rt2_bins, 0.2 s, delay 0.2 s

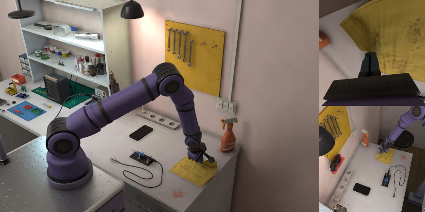R 818 -343 40, 35 0 -94, -94 -1 -35, 2. Camera -347 -1043 1167, 66 55 -51, 63 -78 -1

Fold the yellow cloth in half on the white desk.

0 104 127 127 129 106 128 255
